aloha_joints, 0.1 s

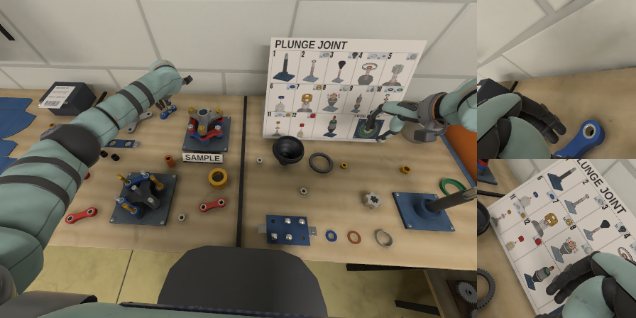R joints 64 99 -64 123 89 -48 43, 466 -322 163, 0 0 -100, 94 34 0, 24, tips 13 21 105, 18 58 106, 3 58 105. L joints 65 37 -49 57 58 -102 120, 657 313 29, 0 0 -100, -52 -85 0, 27, tips 12 -20 105, 18 -60 105, 4 -59 105. Torso joints 233. Base. Camera 139 4 542, 52 4 -86, 6 -100 -1
[1.127, 0.638, -0.855, 1.000, 1.020, -1.772, 2.102, 0.33, 0.012, -0.020, 0.105, 0.018, -0.060, 0.105, 0.004, -0.059, 0.105, 1.115, 1.725, -1.122, 2.142, 1.549, -0.833, 0.757, 0.30, 0.013, 0.021, 0.105, 0.018, 0.058, 0.106, 0.003, 0.058, 0.105, 0.233, 0.000, 0.000, 0.000]

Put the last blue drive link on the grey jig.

[1.122, 0.619, -0.868, 0.959, 0.991, -1.724, 2.085, 0.33, 0.012, -0.020, 0.105, 0.018, -0.060, 0.105, 0.004, -0.058, 0.105, 1.115, 1.725, -1.122, 2.142, 1.549, -0.833, 0.757, 0.31, 0.013, 0.020, 0.105, 0.018, 0.058, 0.106, 0.003, 0.058, 0.105, 0.233, 0.000, 0.000, 0.000]
